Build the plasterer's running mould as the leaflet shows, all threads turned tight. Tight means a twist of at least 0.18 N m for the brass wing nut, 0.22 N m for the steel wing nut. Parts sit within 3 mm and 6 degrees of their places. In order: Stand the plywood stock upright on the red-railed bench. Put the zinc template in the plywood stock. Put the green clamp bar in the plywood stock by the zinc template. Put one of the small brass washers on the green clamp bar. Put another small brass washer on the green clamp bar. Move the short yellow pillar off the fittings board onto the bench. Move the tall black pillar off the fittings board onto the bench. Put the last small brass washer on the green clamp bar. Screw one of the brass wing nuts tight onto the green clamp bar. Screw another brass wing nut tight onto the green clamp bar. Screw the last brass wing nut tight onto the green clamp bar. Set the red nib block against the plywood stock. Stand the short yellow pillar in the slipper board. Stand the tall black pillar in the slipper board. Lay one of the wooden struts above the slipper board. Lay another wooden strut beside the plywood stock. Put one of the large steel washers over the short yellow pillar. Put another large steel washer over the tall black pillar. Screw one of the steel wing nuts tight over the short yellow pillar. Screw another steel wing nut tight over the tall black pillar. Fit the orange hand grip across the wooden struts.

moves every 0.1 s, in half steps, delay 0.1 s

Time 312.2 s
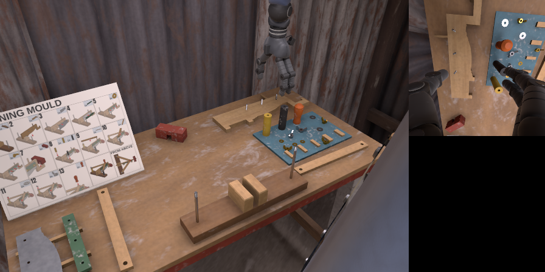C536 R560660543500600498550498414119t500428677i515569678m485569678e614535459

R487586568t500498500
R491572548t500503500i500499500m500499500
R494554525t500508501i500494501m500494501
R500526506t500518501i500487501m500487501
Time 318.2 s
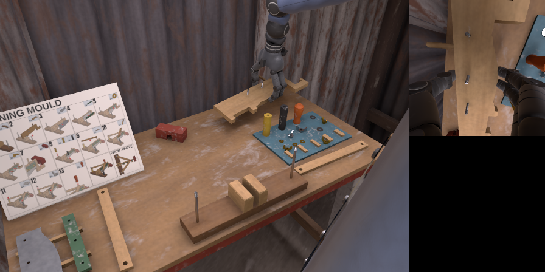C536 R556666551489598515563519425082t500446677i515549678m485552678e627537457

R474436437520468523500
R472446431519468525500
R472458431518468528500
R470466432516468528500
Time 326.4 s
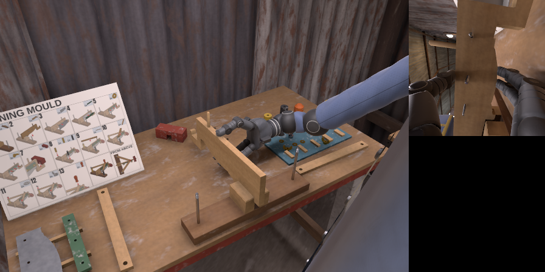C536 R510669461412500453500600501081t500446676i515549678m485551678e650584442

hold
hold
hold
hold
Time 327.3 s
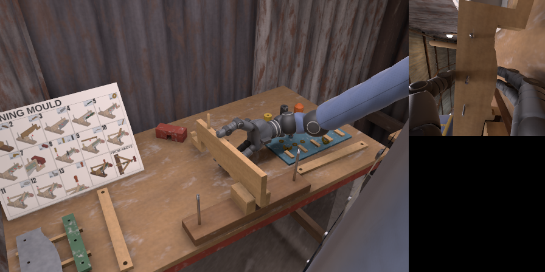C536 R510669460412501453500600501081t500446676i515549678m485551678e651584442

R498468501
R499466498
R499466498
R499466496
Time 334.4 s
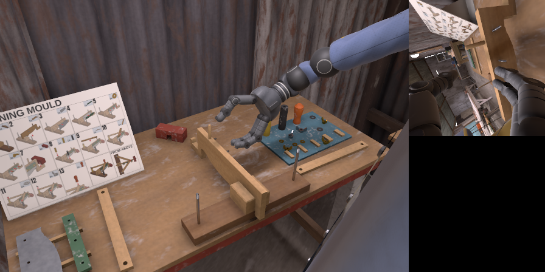C536 R510649457422547459558578477076t500448677i515546678m485546678e663547443

R413440439470526455500t500503500i500499500m500499500
R411446438470528455500t500505500e442466528
R408454436470532455500e430468535
R406460435470534455500e413468536
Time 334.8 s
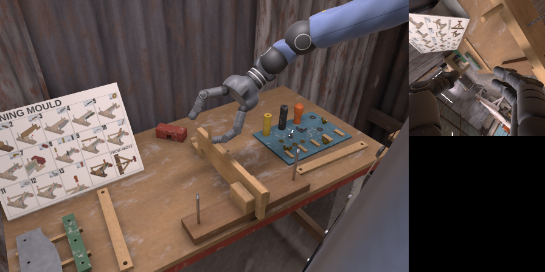C536 R491639444431562463571547447070t500452677i515545678m485545678e652540449

R405468433472538455500m500501500e403472538
R406476437474542456500e389470534
R406484435475544458500e378474532
R406486435477546457500e368474529
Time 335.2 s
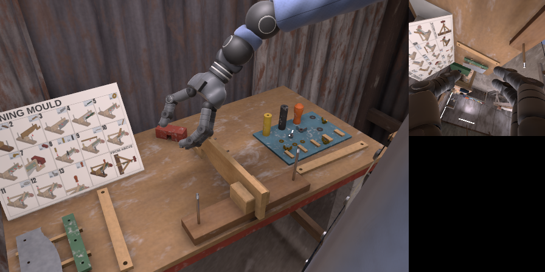C536 R473635433441574468562517423070t500453677i515545678m485545678e627534456

R407496433479548458500e353476521
R408500435480548460500e350478514
R408506436483548463500e350498505
R409512438485550463500e347508498
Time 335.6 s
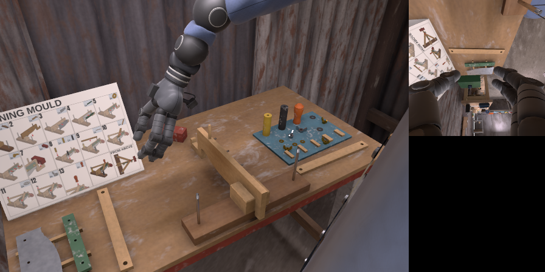C536 R453636420454585475532490406070t500453677i515545678m485545678e595530460

R411518438488552464500e339506488
R411520440491552467500e340500477
R412526441493550468500e343506469
R414532441494550470500e344516459
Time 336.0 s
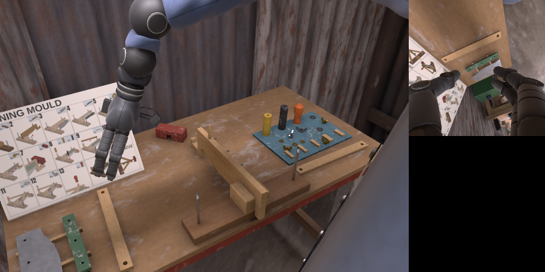C536 R432642406470594483485478404070t500453677i515545678m485545678e560531455

R414534441497552473500e346514447
R416546440499552473500
R417546444502550474500
R417550444503548478500
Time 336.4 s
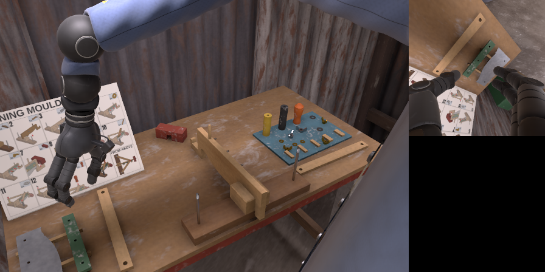C536 R414652395484598490446483417070t500453677i515545678m485545678e528536442

R419558443504546480500
R420566445506544481500e369548403
R422572446507542483500e377552396
R428574451508536487500e395554397
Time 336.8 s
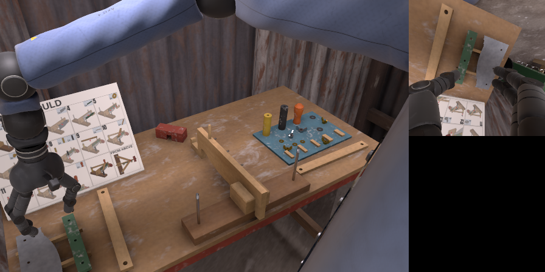C536 R397667384497600496421495439070t500453677i515545678m485545678e500546422

R442572461507528491500
R462558475505514496500
R480540486
R494518496
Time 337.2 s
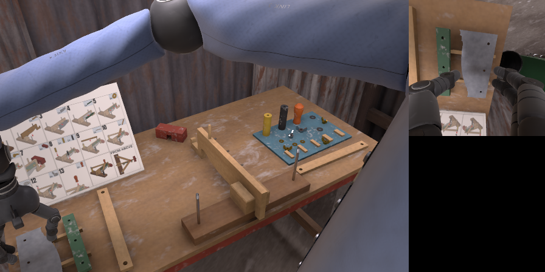C536 R390678378500600499416500446070t500453677i515545678m485545678e488555408

hold
hold
hold
hold
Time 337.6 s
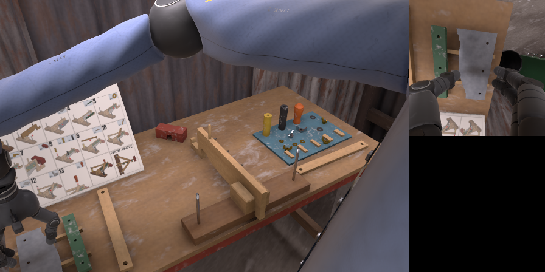C536 R390678379499600499416499446070t500453677i515545678m485545678e488556408

hold
R504500499
hold
hold
hold
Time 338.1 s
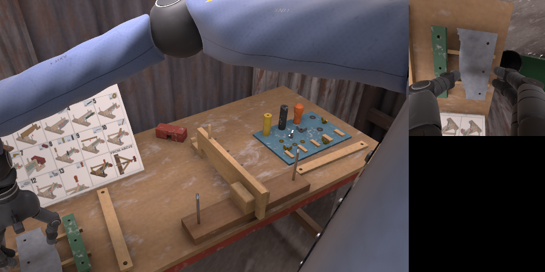C536 R390679379499600499416499446070t500453677i515545678m485545678e488556409

R500512506503502501500
R499528511
R500534506
R500532500
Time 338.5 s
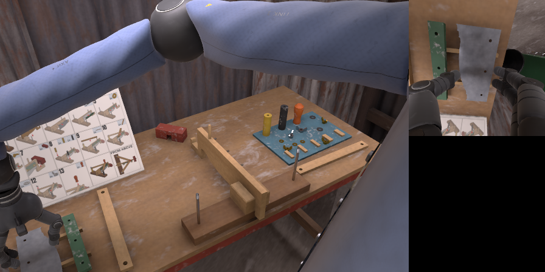C536 R390685381499600500416499446070t500453677i515545678m485545678e488559408

R501524497
R501516497
R501508497
hold
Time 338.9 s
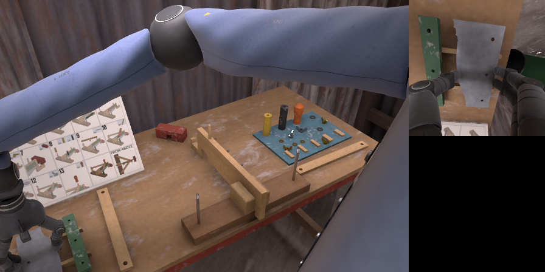C536 R390688381499600500416499446070t500452677i515545678m485545678e488562407

hold
R504500499
R503498497t500504500i500496500m500496500
R501498497t500505500i500495500m500495500
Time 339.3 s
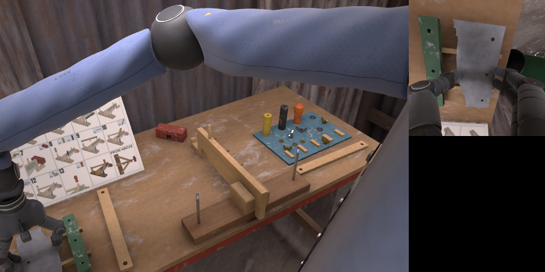C536 R390688381499600500416499446069t500453677i515545678m485545678e488562407

Rt500505500m500495500
Rt500505500i500499500m500495500
Rt500505500m500500501
Rt500505500m500501500
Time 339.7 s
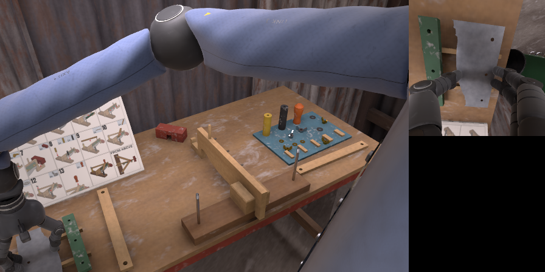C536 R390687380499600500416499446062t500458677i515543678m485542678e488562407

Rt500505500
Rt500505500
Rt500505500
Rt500502500i500498500m500498500
R501500497t500505498i500495499m500495499
Rt500507498i500493499m500493499
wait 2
R501482497
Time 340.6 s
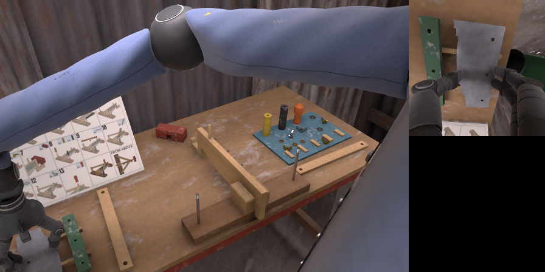C536 R390687380499600500416499446060t500461677i515544678m485543678e488562407

R504464499
R511448507501500502500e512466521
R521436518499500503500e525456536
R538420536496500506500
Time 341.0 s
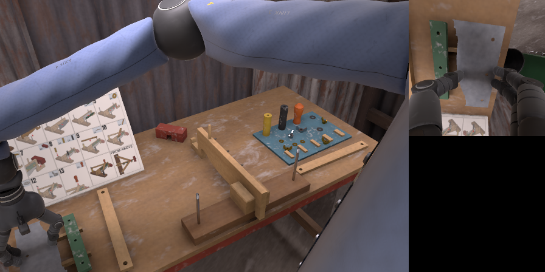C536 R392678382498600500416498446060t500461677i515544678m485543678e491555412

R553410549494500508500
R565412560494498508500
R571410564493498509500
R575416563493500509500e607458584
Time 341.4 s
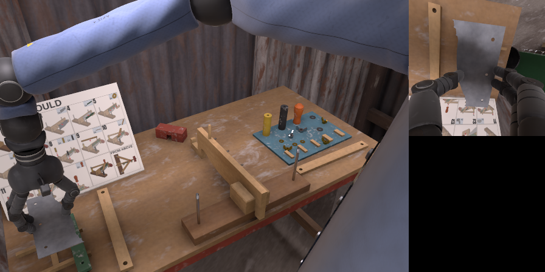C536 R407657396490599496416489446060t500461677i515544678m485543678e511544431

R578420566493500509500
R580428566491500510500
R583432569491500511500e631480567
R587438569491500511500e637478561
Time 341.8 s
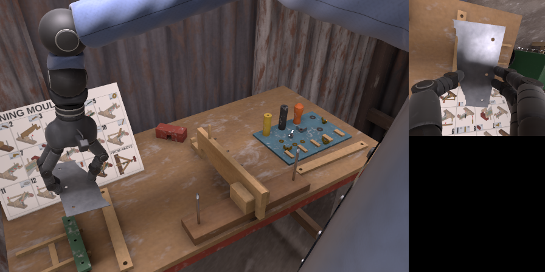C536 R424642411481598491418479447060t500461677i515544678m485543678e538537448

R590440571491500511500
R592444572491500511500
R594456569489500512500
R596464570490500514500e656506529
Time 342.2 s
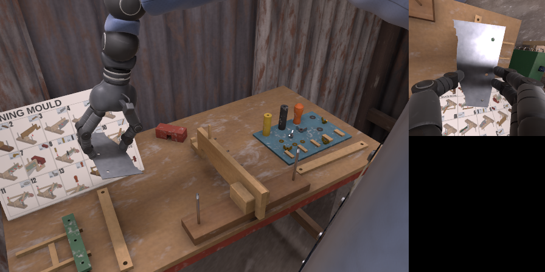C536 R441633425472595485420469449060t500461677i515544678m485543678e570535458

R598470570492500513500e653504519
R603476570492498513500e654512512
R603482570490498514500e651518501
R606494567490500514500e650526493
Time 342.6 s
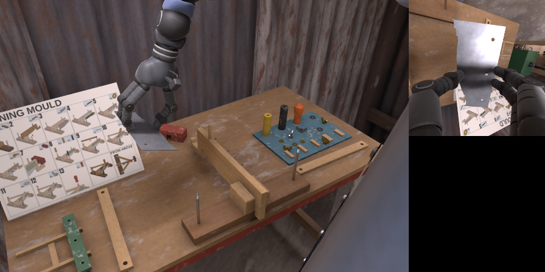C536 R463628440462590479424457451060t500461677i515544678m485543678e603536460

R605502565490500514500e643528486
R605506565492500513500e633522482
R606520561492500513500e624528474
R602528558492500513500e615530471
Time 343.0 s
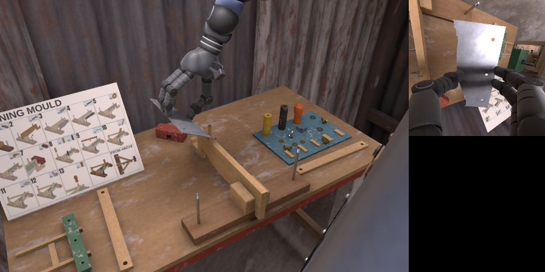C536 R489631456452583473430445454060t500461677i515544678m485543678e632542455

R604538557492500513500e607530465
R602546556492500513500e594532465
R601550554492500513500e583528465
R598566544493500511500e570532465
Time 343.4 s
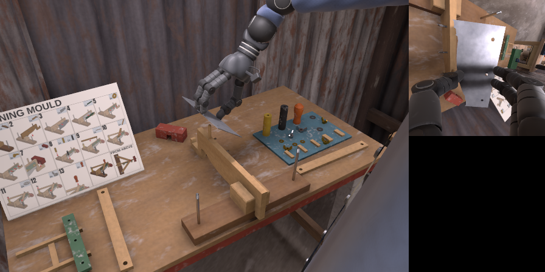C536 R512642468444576468436436458060t500461677i515544678m485543678e653548448

R593570542493502511500e559530469
R586580536493502511500e546532474
R581588531495500510500e530530481
R566598520495500510500
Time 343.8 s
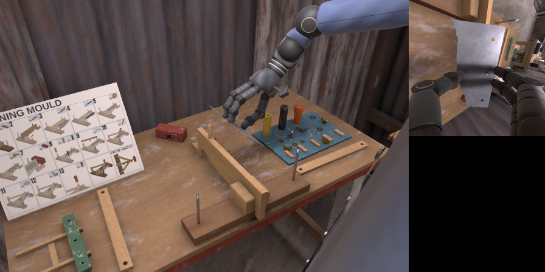C536 R528658475439571465441429461060t500461677i515544678m485543678e664554442

R549604508497502510500
R515594488498502507500
R482572472498500505500
R459542466499500503500
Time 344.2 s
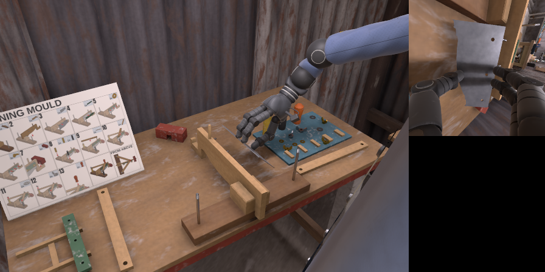C536 R532678474435566462446425463060t500461677i515544678m485543678e663563441

R456516471e476516510
R472500480e486504507
hold
hold
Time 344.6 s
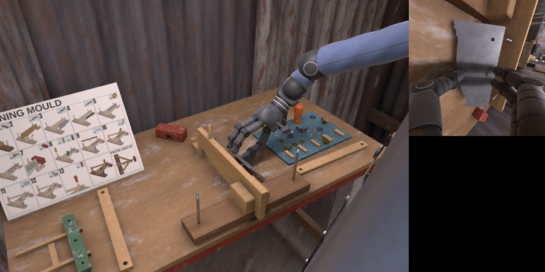C536 R526681470434566463446425463060t500461677i515544678m485543678e661565442

hold
hold
hold
R497496497
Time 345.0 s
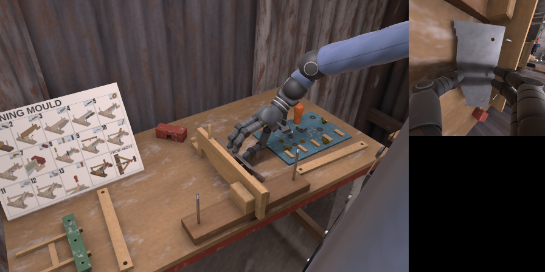C536 R526681470434566463446425463060t500461677i515544678m485543678e660565442

R497494497
R497494497
hold
hold
R500496494494500508500
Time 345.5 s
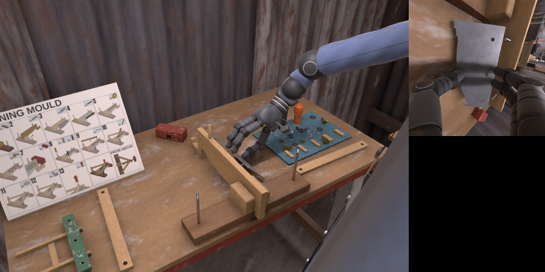C536 R526680470434566463446425463060t500461677i515544678m485543678e660565443

R501494491489500518500
R501494489486500526500
R497496491481502532500
R494500489480502534500
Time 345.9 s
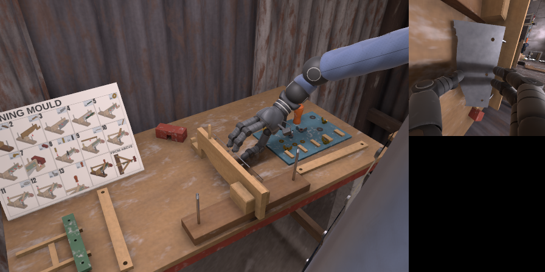C536 R525680468424549457460413472060t500461677i515544678m485543678e662571440

R492500490481502536500
R490500491484502533500
R490500491486502526500
R490498491493502515500
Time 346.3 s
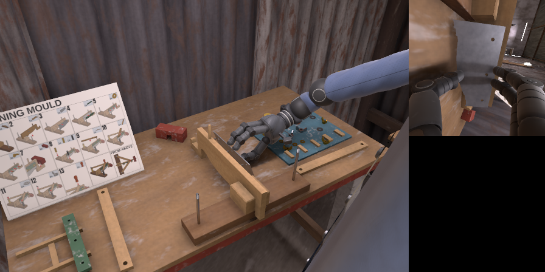C536 R523680467415525453481403484060t500461677i515544678m485542678e662583437

R490498491
R490496491
R491496493
R494498494
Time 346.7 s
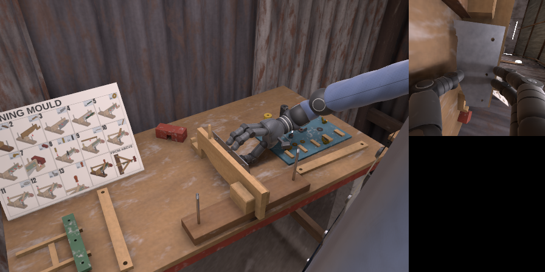C536 R522680466414522453483403485060t500461677i515544678m485542678e662585436

R494500494
R494500494500500500500
R495498491
R495496491
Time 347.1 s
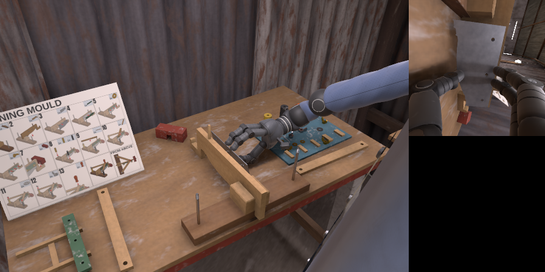C536 R521680465414522453484403485060t500461677i515544678m485543678e661586436

R493494492
R494494494
R492494496
R492498496
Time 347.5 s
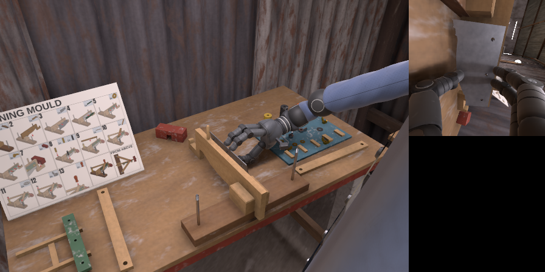C536 R520679465414522453483403485060t500460677i515544678m485542678e661586436

R495500498
R499500496
R498500494
R492498490
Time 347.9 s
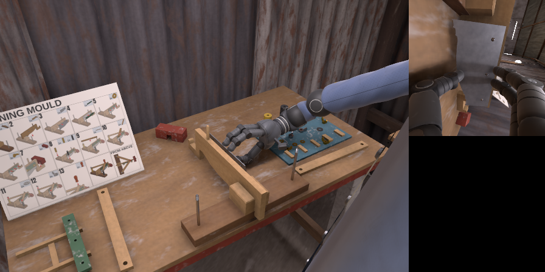C536 R519680465414522453483403485060t500461677i515544678m485543678e661586436

R488496489
R490496491
hold
hold
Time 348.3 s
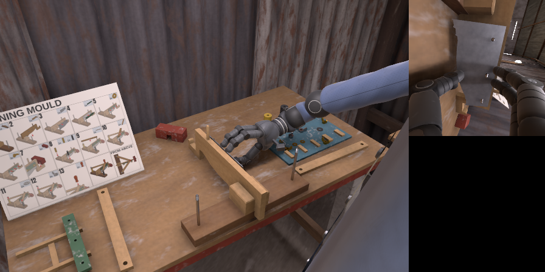C536 R517680463414522453483403485060t500461677i515544678m485543678e660586436

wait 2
Ri500494499m500494499
Rt500503499i500497499m500497499
Rt500495500i500502500m500503500
Rt500489500i500505500m500506500
R499498498t500488500i500506500m500507500
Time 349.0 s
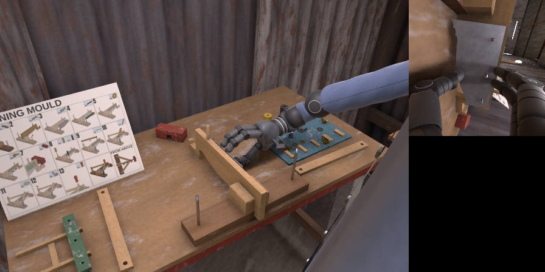C536 R517679463414522453483403485066t500456676i515545678m485545678e660586436

R499498498i500505500
Rt500494500
Rt500495500i500501500
hold
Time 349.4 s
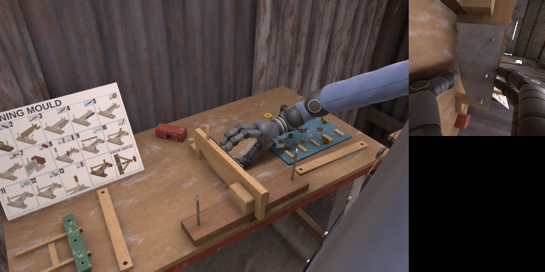C536 R517679463415523453483403484077t500450677i515550678m485549678e660586437

hold
R520500510t500496499
R539500520t500502499i500496500m500496500e506490500
R557498531499500498500t500511500i500488500m500488500
R563492535501500496500t500512500i500488500m500488500
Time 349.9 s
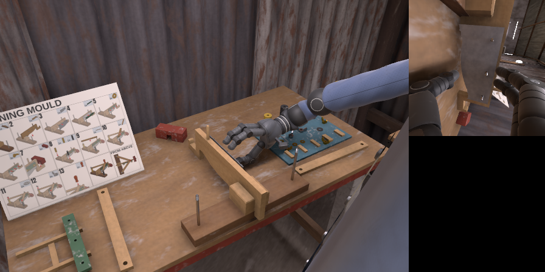C536 R522679466415523453482403484073t500451676i515548678m485547678e662583437

R560470532504500492500t500512500i500488500m500488500
R543446519507498489500t500502500i500498500m500498500
R499426490508498487500t500505499i500496500m500496500
R458416464509500482500t500501500i500499500m500499500
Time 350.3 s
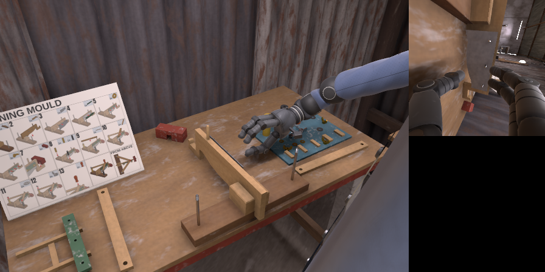C536 R533672472416530454476405481052t500462677i515536678m485536678e669572436

R429416446512500479500t500504500i500497500m500497500
R416426440513498476500i500497500m500498500
R408438435512498475500i500498500m500498500e469464526
R403446434512500473500
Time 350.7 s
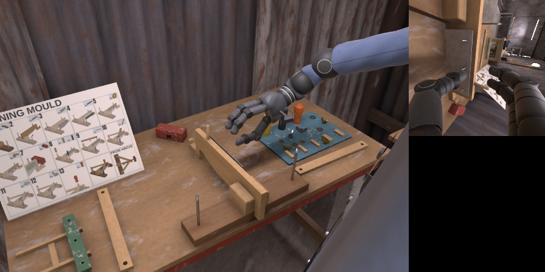C536 R517656461423547458461412473045t500466676i515533678m485533678e667563439

R400454431514500472500
R399462427516500471500
R396470426516500471500e399480550
R397476428516500471500
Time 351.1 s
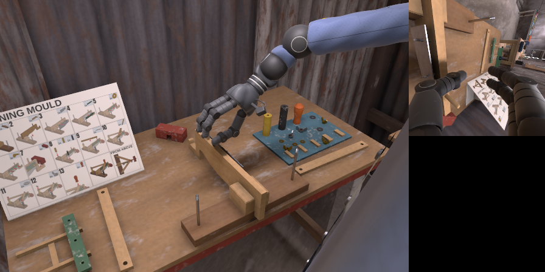C536 R493648445436568465442427465044t500466677i515533678m485533678e651559448

R395484428516500471500
R399492429516500471500e352480545
R404498431514500472500e344478537
R410502436514502474500e346490526
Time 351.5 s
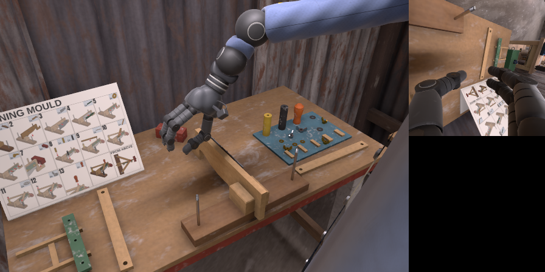C536 R474647433450582472430442458044t500466677i515533678m485533678e620555458

R413506437515502476500e345496516
R415512438513500476500e339490507
R414514441513500476500
R417520442513500476500
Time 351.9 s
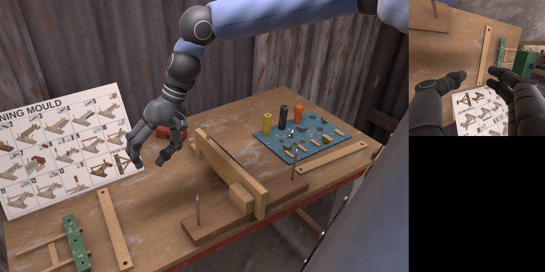C536 R456649420465592480421460454044t500466677i515533678m485533678e585552459

R419524443514502478500
R421528443512502481500e342490466
R422532445512500481500
R422538445512500481500
